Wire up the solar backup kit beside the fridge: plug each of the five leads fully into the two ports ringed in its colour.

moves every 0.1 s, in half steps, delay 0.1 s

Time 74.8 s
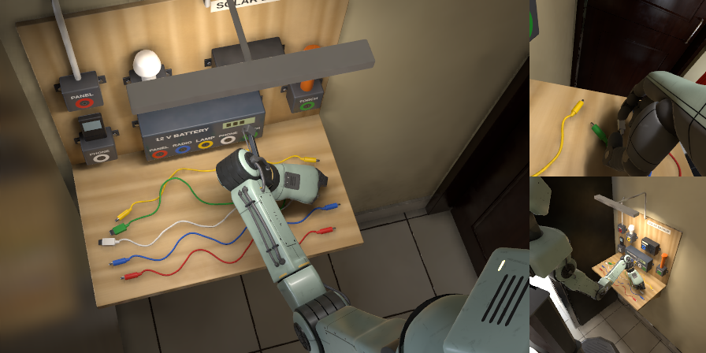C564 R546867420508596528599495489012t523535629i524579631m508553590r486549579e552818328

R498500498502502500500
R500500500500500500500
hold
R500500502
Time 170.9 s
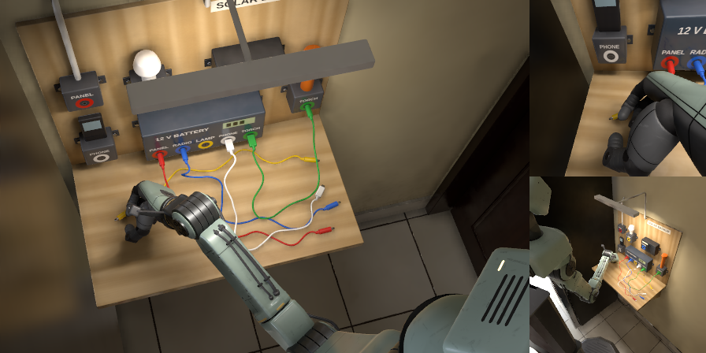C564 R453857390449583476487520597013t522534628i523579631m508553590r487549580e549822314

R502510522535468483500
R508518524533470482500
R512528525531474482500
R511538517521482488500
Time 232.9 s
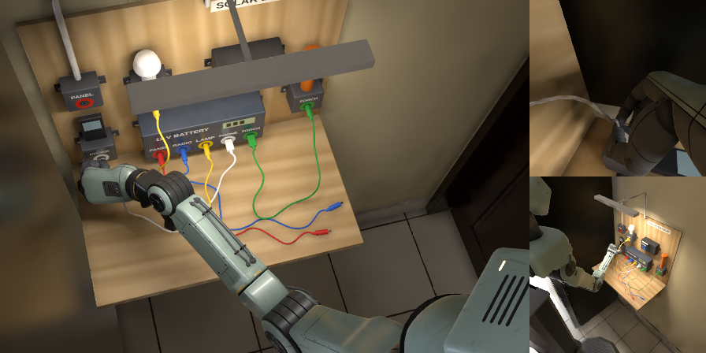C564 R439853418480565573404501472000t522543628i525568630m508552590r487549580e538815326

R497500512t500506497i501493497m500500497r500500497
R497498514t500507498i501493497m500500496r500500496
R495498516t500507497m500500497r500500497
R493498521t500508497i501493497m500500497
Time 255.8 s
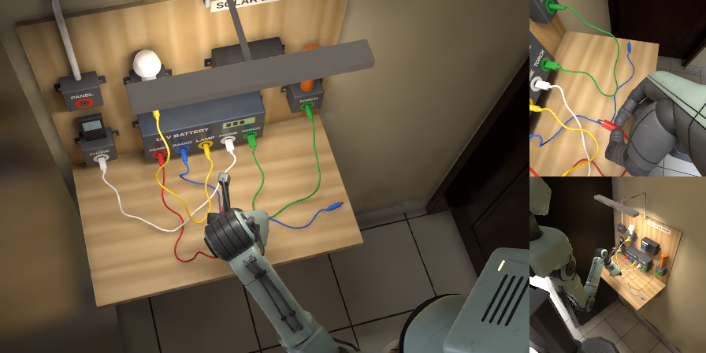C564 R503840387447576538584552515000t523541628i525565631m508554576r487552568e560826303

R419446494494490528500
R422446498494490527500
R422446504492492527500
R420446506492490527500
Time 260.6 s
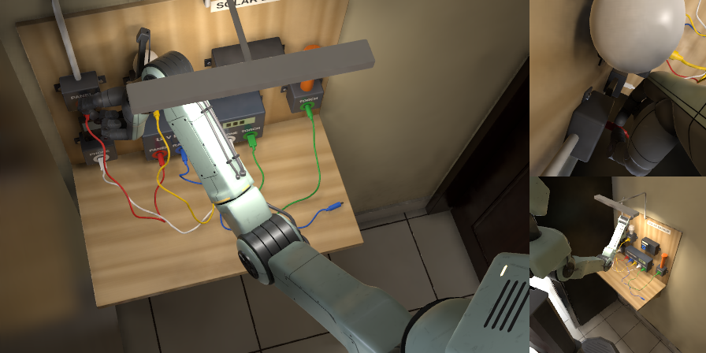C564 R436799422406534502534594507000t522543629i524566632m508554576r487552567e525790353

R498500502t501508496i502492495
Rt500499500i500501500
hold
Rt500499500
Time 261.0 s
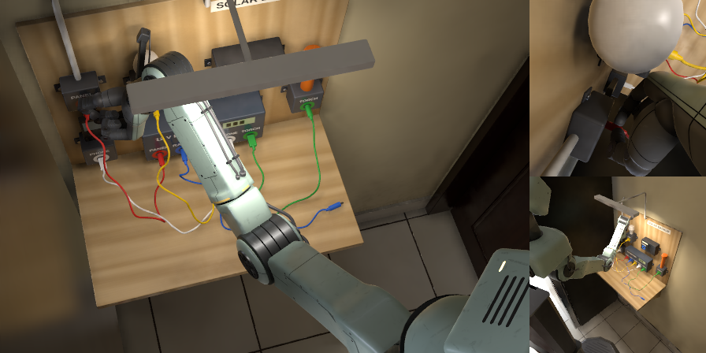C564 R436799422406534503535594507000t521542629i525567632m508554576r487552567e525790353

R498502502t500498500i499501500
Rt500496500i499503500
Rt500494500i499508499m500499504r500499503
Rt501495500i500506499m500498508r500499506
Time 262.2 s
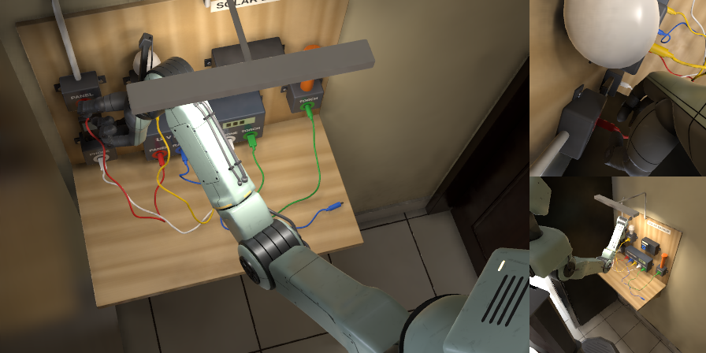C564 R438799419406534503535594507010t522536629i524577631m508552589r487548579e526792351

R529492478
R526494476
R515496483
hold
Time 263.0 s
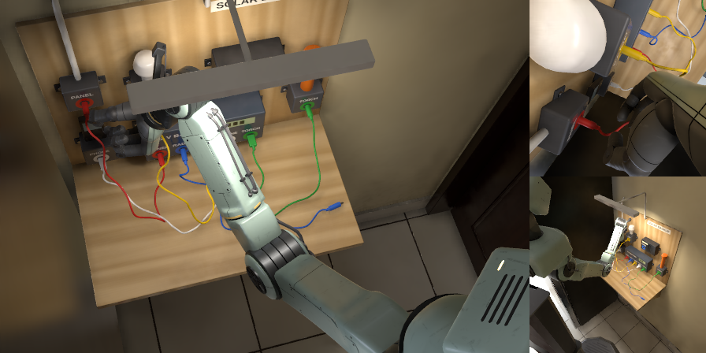C564 R444797413406534502535594507010t522536629i524577631m508552590r487549580e529797348

R538496417502500504500t500496500i499504500
R550502412502502506500t500499500i500501500
R560512418503502508500t500497500i500503500
R569522429505502508500
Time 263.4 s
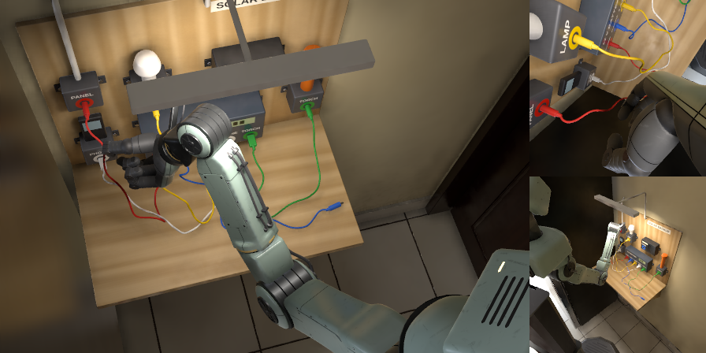C564 R455797393405531505531595509014t522533629i523580631m508552590r487549580e538811335

R579536448504502504500t500495500i499505500
R584548470504504498500t500493500i499506499
R582558492505508490500
R577562509507510481500
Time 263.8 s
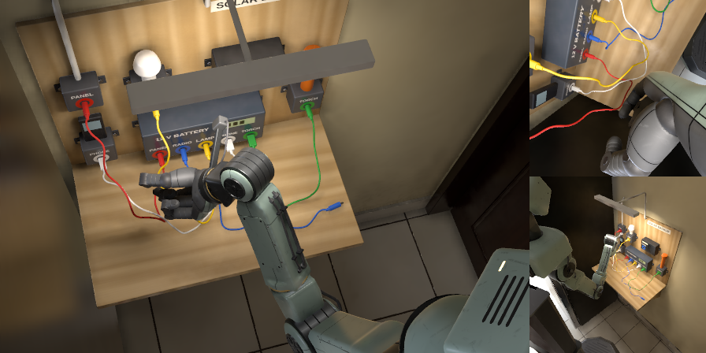C564 R471806386405531509532594511023t522527629i522585630m508552590r487549580e548819324

R576562519508512475500t500499500i500501500
R576562525508514473500
R578560525508516471500
R578558523506516470500
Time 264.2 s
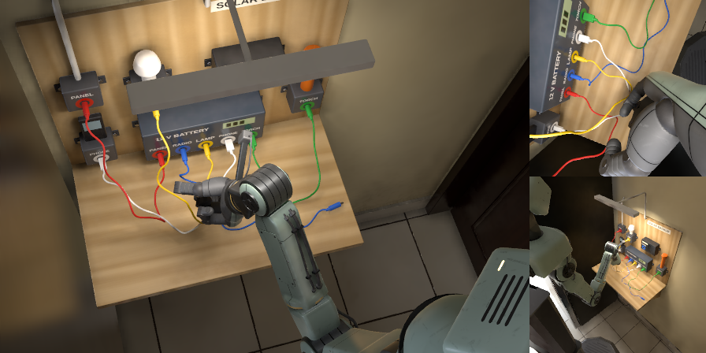C564 R488820390414546520549586513025t522525629i522587630m508552590r487549580e556823316

R580556522506514470500
R582554522506514468500
R582552520504512468500
R581552516502512468500
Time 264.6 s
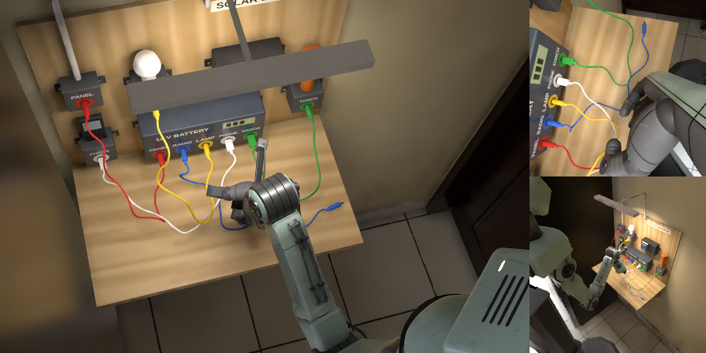C564 R507833395429563530568572510025t522525629i522587630m508552590r487549580e561825311

R583550516500514466500
R585550516500514466500
R585548514497512464500
R587544512497512462500
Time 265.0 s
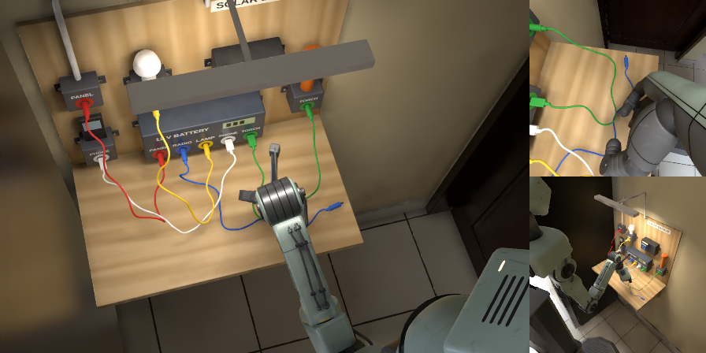C564 R529846399452580535586550502025t522525629i522587630m508552590r487549580e564826307

R589542512497514462500
R589540510495514462500
R589536508493512460500
R589534508493512458500
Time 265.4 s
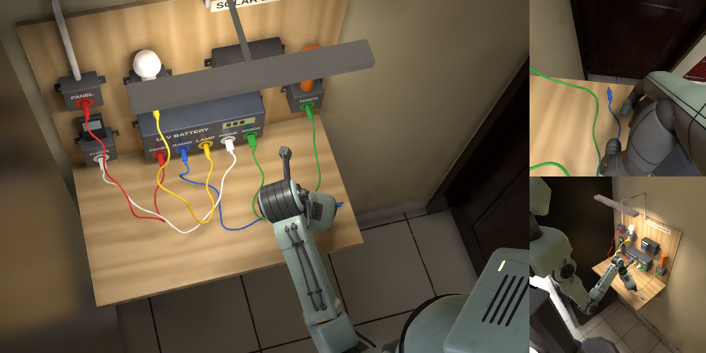C564 R550855401480592535597524492025t522525629i522587630m508552590r487549580e565826307

R583536510493510460500
R573540511493508464500
R549542513494506474500
R523540514497502486500
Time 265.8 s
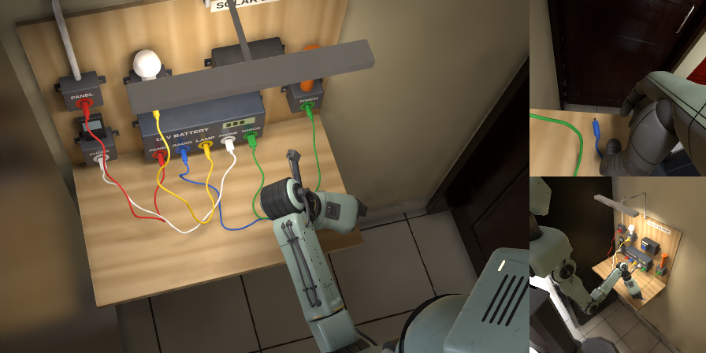C564 R565862403503595531599501486026t522525629i522587630m508552590r487549580e565826308

R509524509499500492500
R502508502
hold
hold
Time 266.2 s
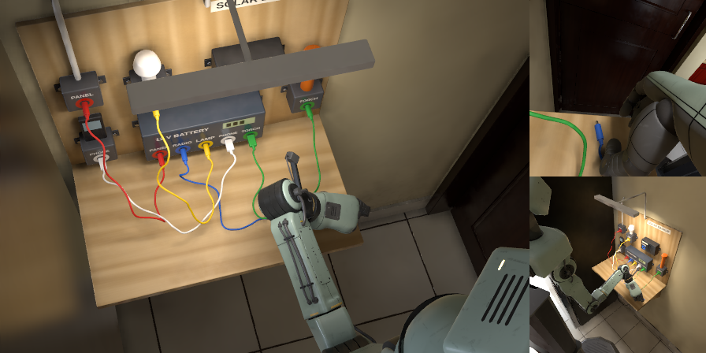C564 R567867404508595530599496486026t522525629i522587630m508552590r487549580e565826309

R500512502500502500500t500501500i500499500
R500524506t500503500i500498500m500500499r500500499
R503528512500502502500t500501500i500499500m499500500r500499500
R503526518500504502500
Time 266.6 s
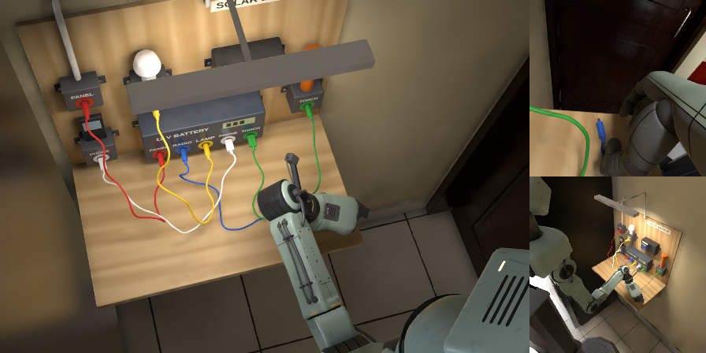C564 R568870405508595530599496485023t522527629i522586630m508552589r487549579e565826309

R506520522502506500500
R506514522502504500500
R503512516500502500500r500501500
R500514506
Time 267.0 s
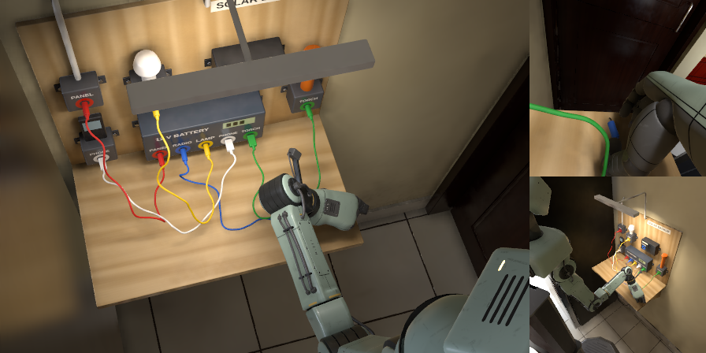C564 R569875410509595530598497481024t522526629i522586630m507552590r487548580e564825314

R500514502
R500512500
hold
hold
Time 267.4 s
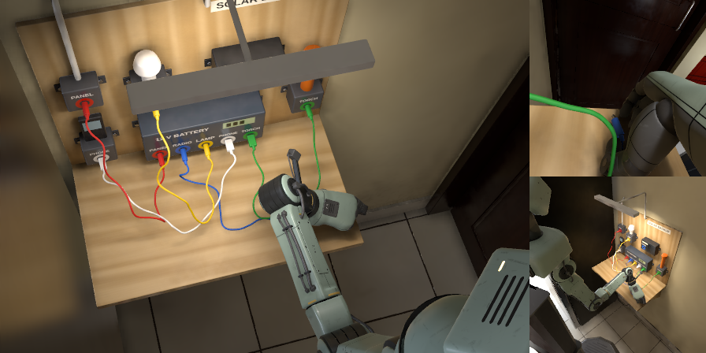C564 R569877410509595530598497481023t522526628i522586630m507552590r487549580e563824315

Rt500502500i500499500
Rt500505500i500496500
hold
Ri501496500
Rt500502500i501496500
Ri501496500
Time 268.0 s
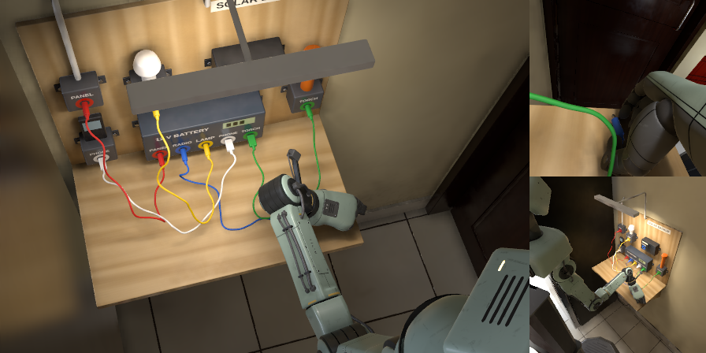C564 R569877410509595530598497481017t522531628i523582630m507552590r487549580e563824315

Rt500502500i500496500
Rt500503500i500496500
Rt500503500i500496500
Rt499503500i500496500
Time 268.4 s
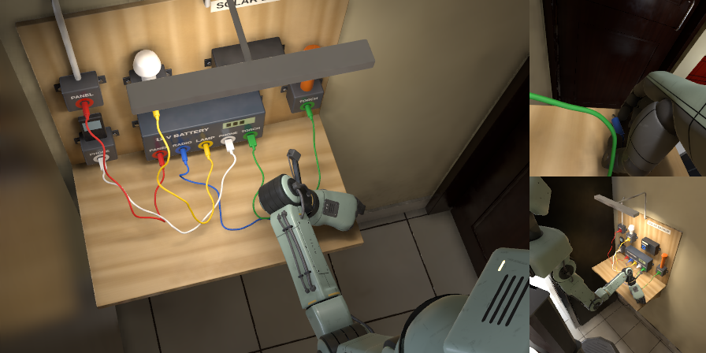C564 R569877410509595530598497481013t523533628i524578630m507552590r487549580e563824315

Rt499503500i500495500
Rt500501499i500498499
Rt501505498i501495498m501500497r500500497
Rt501509497i502491496m501500496r500500496
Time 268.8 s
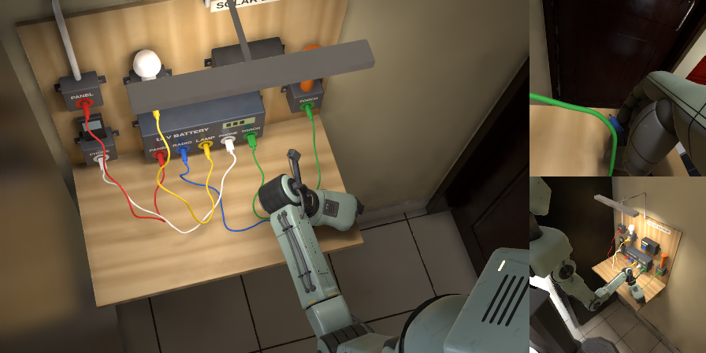C564 R569877410509595530598496481008t522536628i524573630m507552590r487549580e563824315

Rt501506498i501494498
R500494500t500502500i500498500m500500496r500500497
R500488500t500501501m500500496r500500497
R500480500i500499500m500500496r500500497
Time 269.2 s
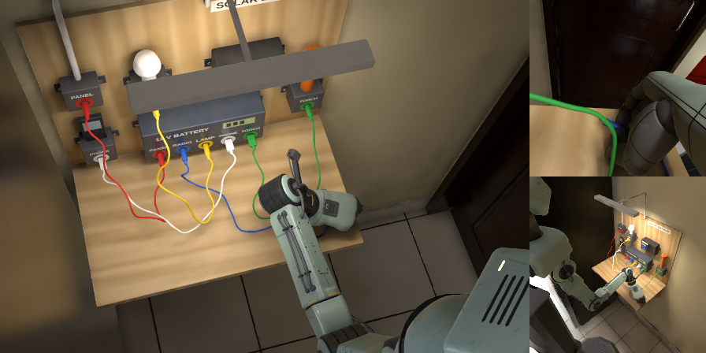C564 R569877410509595530598496481000t523541627i525568629m508552584r487549575e563824315

R500474500t500502500i500498500m500500496r500500497
R500468500t500503499i501497500m500500496r500501497
R500466500r500501497
R500478500t500504499i501497499m500501497r500501497
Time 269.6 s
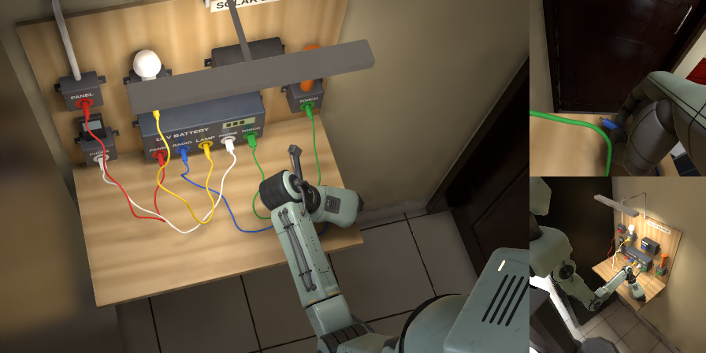C564 R569871410509595530598497481000t523542628i525568629m508552580r487549572e563824315

Ri500496499r500501497
Rm500501498
R500500500t500505498r500501498
Ri501495498m500501499r500501499
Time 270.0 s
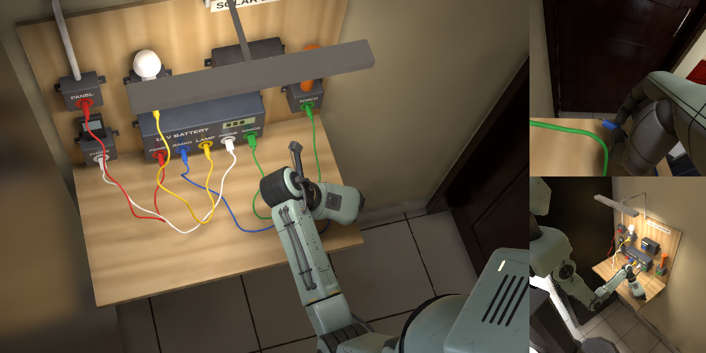C564 R569869410509595530598496481000t522542628i525567630m508553577r487551568e563824315

R500494496500502502500
R499472486503502510500
R497450480506502522500
R487442485509502535500
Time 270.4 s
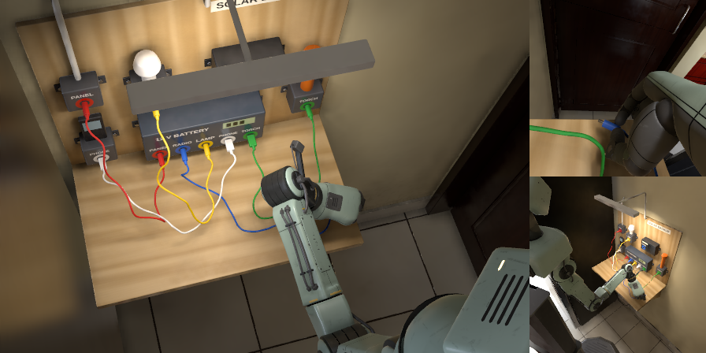C564 R568866409506595531598500480000t522542628i525567631m508554576r487551567e564825314

R475444494509500545500t501506497i501494497
R464450505509496547500t501507497
R455452513509492547500t501509496i501492496
R447454520506490550500i501491495
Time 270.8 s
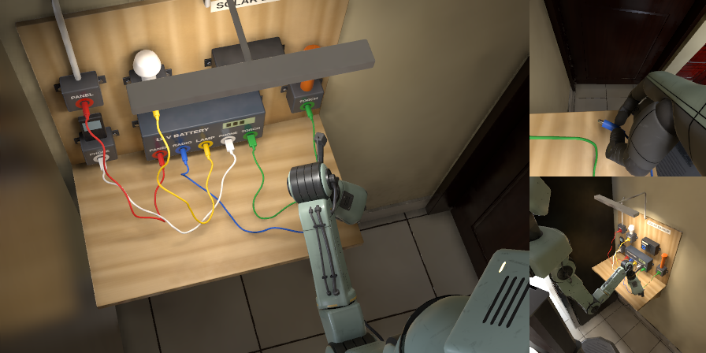C564 R562853408477590538593532482000t522542628i525567631m508554576r487551567e567826311

R444456524504488550500t502511495
R440458526503486548500i502490494
R440458528501486548500
R440454528499486548500
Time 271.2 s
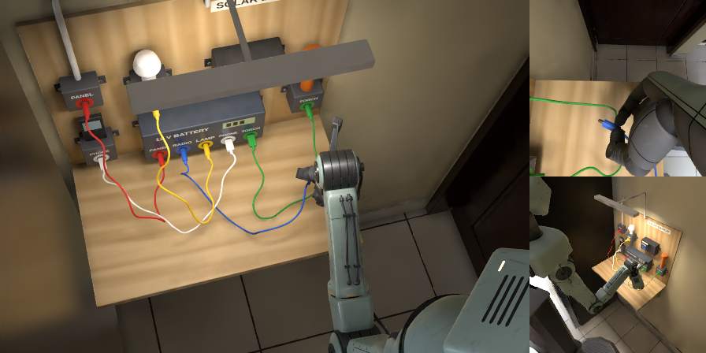C564 R546841413439570537573568492000t522542629i525567631m508554576r487551567e569824318

R440452524497486548500
R443448520497484548500
R445446516495484548500
R447444510495482546500
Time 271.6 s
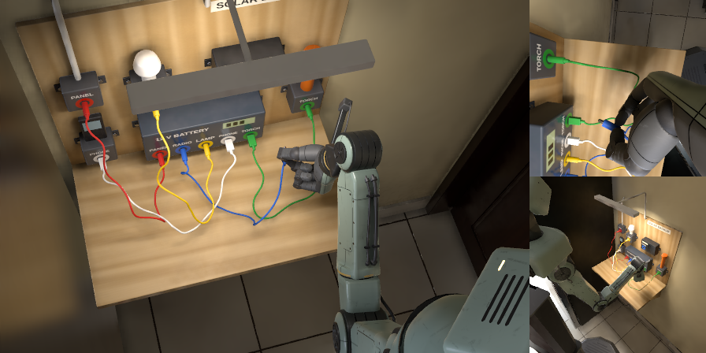C564 R533831417417547529549587497000t522542629i525567631m508554576r487551567e570822324

R446444506495482546500
R448444504493482549500
R452442503491480549500
R458444507491480545500
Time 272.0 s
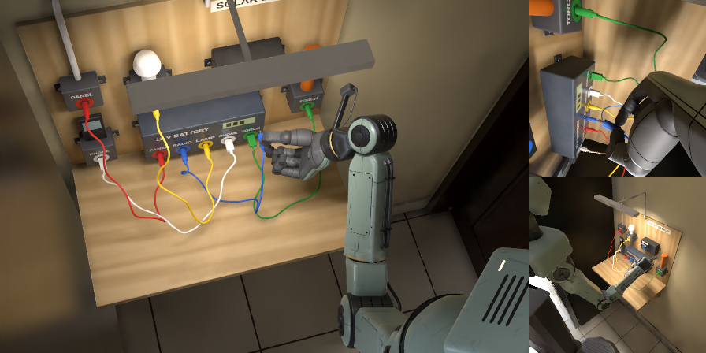C564 R521816418403516516515599498000t522542629i525567631m508554576r487551567e572819331

R463448517493484539500
R470464528496490528500
R478480534497494516500
R489492521
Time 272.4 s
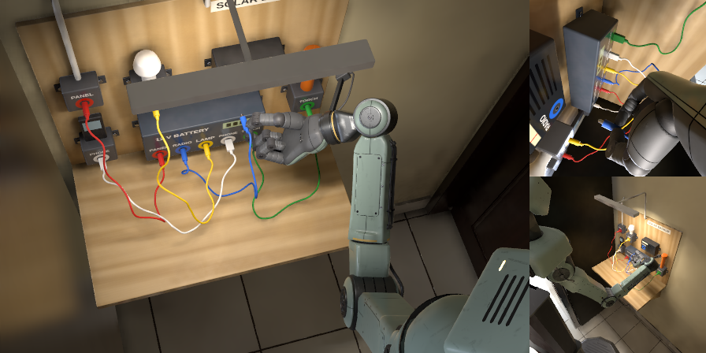C564 R512804421401488504488599493000t522542629i525567631m508554576r487551567e573816338

R498498506500500502500t501508496i501493496
Rt501507497i501494497
Rt501506498i501495498
hold
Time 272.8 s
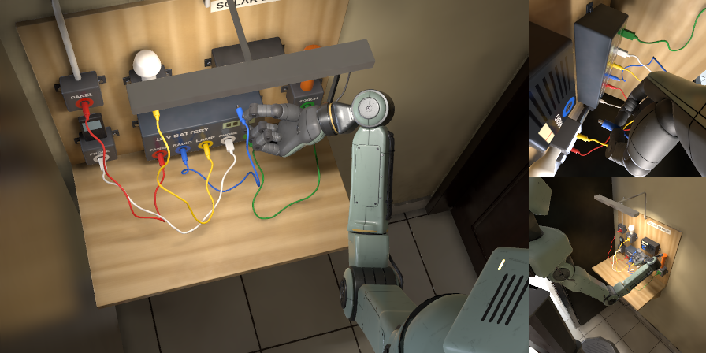C564 R511803424401485503484599493000t522542629i525567631m508554576r487551567e573814341

hold
Rt501505497
hold
hold
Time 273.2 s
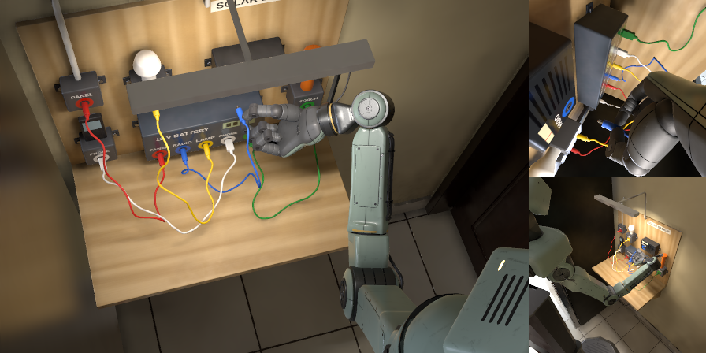C564 R511803424401485503485599493000t523543629i525567631m508554576r487551567e573814341

R495502512
R490504529500502500500
R487504537
R489502537500504498500
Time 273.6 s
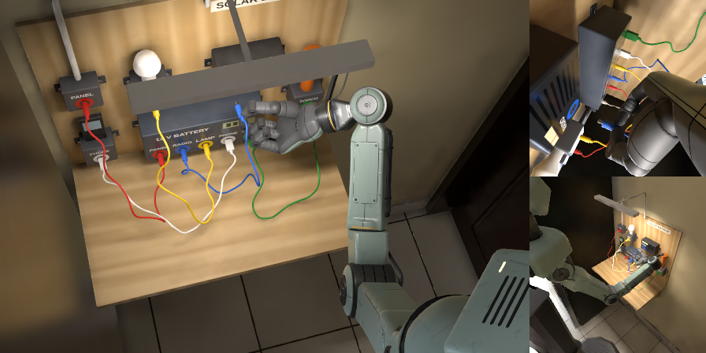C564 R510804428401485503484599493000t523543629i525567631m508554576r487551567e572812345

R490500531i501494497
R494500523
R495500518
R497500514i501495497
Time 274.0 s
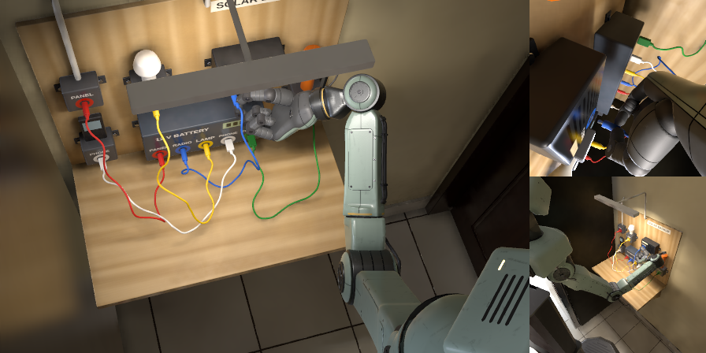C564 R508804434401485505485599493000t523542629i525567631m508554576r487551567e571810348

R497500510
R497500508
R496500506
R497500508i501494497
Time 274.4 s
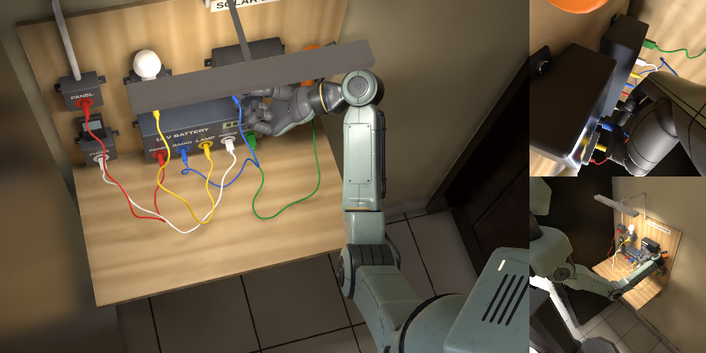C564 R507804437401485505485599493000t522542629i525567631m508554576r487551567e571808350

Rt502507497i501493496
Rt502508497i502492496
Ri502491495
Rt502509496i502490494
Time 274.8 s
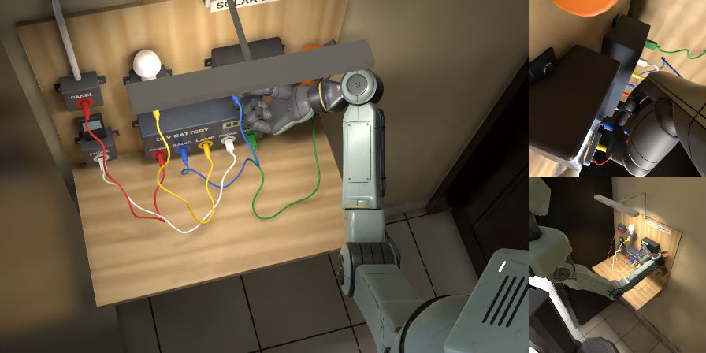C564 R507804437401485505485599493000t522543628i525567631m508554576r487551567e571808351

Rt502510495i502489493
hold
hold
hold
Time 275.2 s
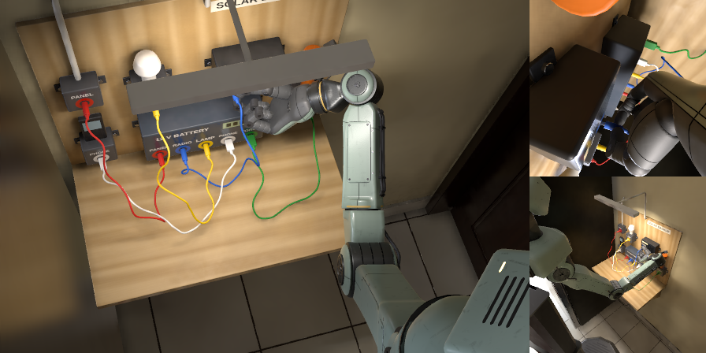C564 R507804437401486505485599493000t523543628i526567631m508554576r487551567e571808351

hold
R496498506t502513494i501487492r500500501
R495498508t504521488i503479485m500499501
R495498510t505527483i505474480
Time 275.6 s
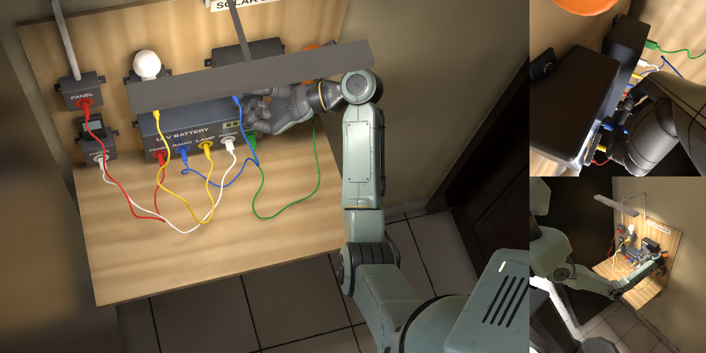C564 R507804438401486505485599493000t522543628i526567631m508554576r487551567e571808351

R495500512
R493500515m500501500
R495500516m500501499r500500499
R495502518t506527483
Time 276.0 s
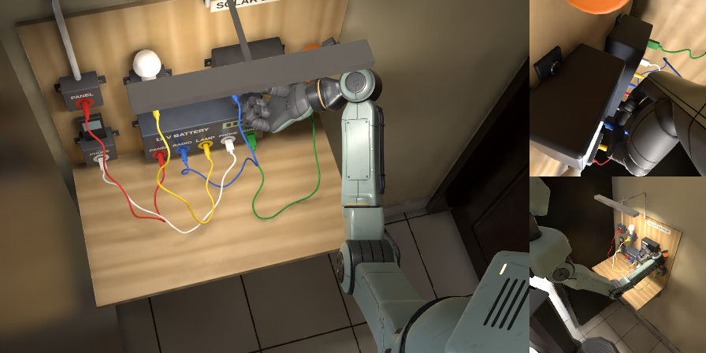C564 R506803438401485505485599493000t522544628i525567631m508553577r487551568e570807352

R493502521
Rt505527483i506474481
hold
hold
